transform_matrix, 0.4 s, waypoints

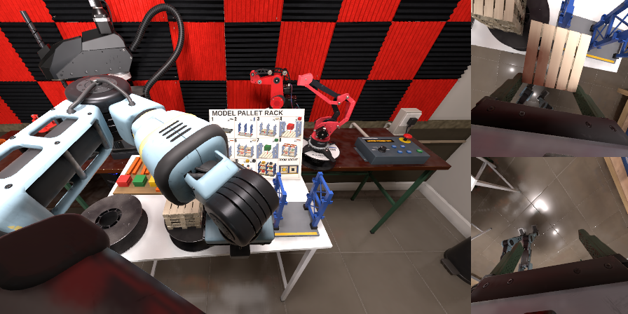R 338 -409 312, 0 -1 -100, 0 -100 1, 110. L 349 122 207, 22 13 -97, 48 -88 -1, 99. Base. Head 27 40. Camera 174 38 605, 68 35 -64, 45 -89 0
right matrix: 1.000 0.000 0.000 0.338 0.000 -1.000 -0.007 -0.409 0.000 0.007 -1.000 0.312; gripper: 0.110
left matrix: 0.849 0.479 0.224 0.349 0.460 -0.878 0.135 0.122 0.261 -0.012 -0.965 0.207; gripper: 0.099
base: 0.000 0.000 0.000
head: 0.470 0.699

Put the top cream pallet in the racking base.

right matrix: 1.000 0.000 0.001 0.338 0.000 -1.000 -0.006 -0.409 0.001 0.006 -1.000 0.313
left matrix: 0.849 0.477 0.226 0.361 0.460 -0.879 0.129 0.079 0.260 -0.006 -0.966 0.126; gripper: 0.089
